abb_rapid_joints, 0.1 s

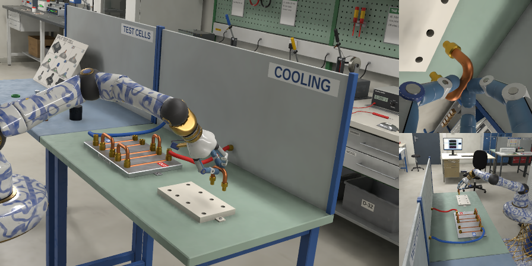R joints -22 69 -85 91 113 78 -84, 695 -167 135, 68 13 -72, 71 14 69, 7, tips 0 -17 146, 9 6 143, -2 6 145. Torso joints 512. Base. Camera -18 -1447 679, 43 86 -29, 90 -42 8
MoveAbsJ [-22.1,69.0,-85.3,90.8,112.7,78.1,-84.4], vmax, fine, tool0;
g_MoveTo 6.7;
Set_thumb [0.0,-16.8,146.4];
Set_index [9.2,5.6,143.2];
Set_middle [-2.3,5.9,145.0];
Set_torso [512.0];
Set_base [0.0,0.0,0.0];

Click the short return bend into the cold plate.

MoveAbsJ [-27.8,65.9,-89.3,92.3,109.0,78.4,-80.1], vmax, fine, tool0;
g_MoveTo 0.0;
Set_thumb [0.0,-3.8,140.1];
Set_index [-0.1,0.3,137.7];
Set_middle [9.6,-5.6,135.5];
